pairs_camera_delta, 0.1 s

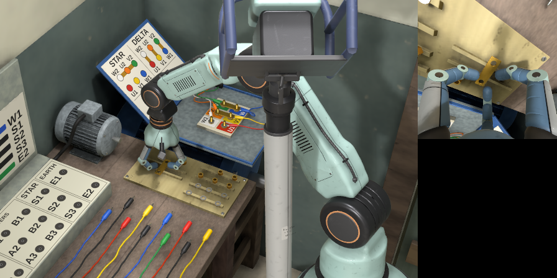R -125 69 1888, -2 74 67, -90 -31 32, 32, tips 0 -24 132, 21 12 133, -21 12 132. Base. Camera 1344, 2 -74 -67

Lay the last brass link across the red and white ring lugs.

position x=+0 y=+1 z=+1 grip=-9 thumb thumb_x=+0 thumb_y=+5 thumb_z=+0 index index_x=-4 index_y=-2 index_z=+0 middle middle_x=+4 middle_y=-3 middle_z=+0
